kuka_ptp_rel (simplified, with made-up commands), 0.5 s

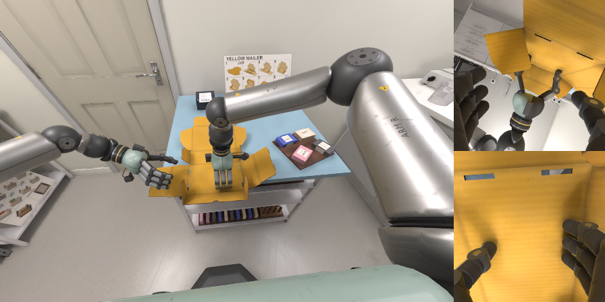R joints 107 12 -114 100 -67 14 -3, 487 -25 20, -1 0 -100, -100 0 1, 80, tips 0 -50 145, 23 47 146, 0 48 146, -23 48 147. L joints 84 67 -95 104 -44 49 -25, 472 162 101, -16 -87 -46, 94 0 -33, 102, tips 0 62 145, 23 -59 147, 0 -58 146, -23 -58 147. Torso joints 683. Base. Head -6 47. Camera 130 -6 550, 68 -7 -73, -10 -99 0

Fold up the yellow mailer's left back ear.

R: PTP_REL {A1 0.01, A2 -0.01, A3 0.02, A4 0.05, A5 -0.01, A6 -0.03, A7 0.06}
R: GRIP(64.7)
R: SET_index({index_x 0.0, index_y 1.4, index_z -0.5})
L: PTP_REL {A1 6.61, A2 -8.48, A3 -4.19, A4 -9.24, A5 -10.85, A6 -0.36, A7 -6.82}
L: GRIP(96.2)
L: SET_thumb({thumb_x 0.0, thumb_y 1.4, thumb_z 0.6})
L: SET_index({index_x 0.0, index_y 0.0, index_z -0.2})
L: SET_middle({middle_x 0.0, middle_y 0.8, middle_z -0.2})
L: SET_ring({ring_x 0.0, ring_y 0.1, ring_z -0.2})
